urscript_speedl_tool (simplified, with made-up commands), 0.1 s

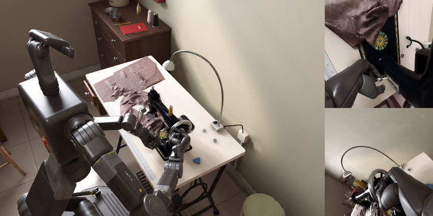R 64 998 935, -41 1 91, 91 0 41, 0, tips 21 44 80, 17 49 125, 6 44 75, -10 40 66, -22 38 60. L 8 1142 974, 88 21 -42, 3 -92 -39, 13, tips 15 -27 124, 15 -67 125, 6 -43 74, -10 -40 66, -21 -39 60. Base. Camera 1967, 0 67 74, 100 0 0

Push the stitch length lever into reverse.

right: speedl(in_tool([0.000, 0.000, 0.000, 0.00, 0.00, 0.00]), a=5)
right: rq_move(255)
right: set_thumb([0.000, 0.000, 0.000])
right: set_index([0.008, -0.024, -0.004])
right: set_middle([0.000, 0.000, 0.000])
right: set_ring([0.000, 0.000, 0.000])
right: set_little([0.000, 0.000, 0.000])
left: speedl(in_tool([0.000, 0.071, -0.032, 0.00, 0.00, 0.00]), a=5)
left: rq_move(220)
left: set_thumb([0.000, 0.000, 0.000])
left: set_index([0.000, 0.000, 0.000])
left: set_middle([0.000, 0.000, 0.000])
left: set_ring([0.000, 0.000, 0.000])
left: set_little([0.000, 0.000, 0.000])
set_base([0.000, 0.000, 0.00])
